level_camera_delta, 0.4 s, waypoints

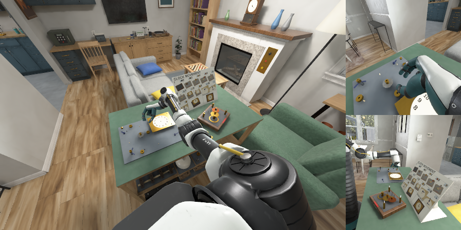R -174 586 516, -34 72 -60, -89 -4 46, 25, tips 15 26 124, 24 67 126, 6 67 125, -10 40 66, -22 40 59. Base. Head -35 46. Camera 698, 0 72 69, 100 0 0

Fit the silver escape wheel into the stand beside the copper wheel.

R464517451565446488499t500500500m500500500r500500500l500500500 B500500500
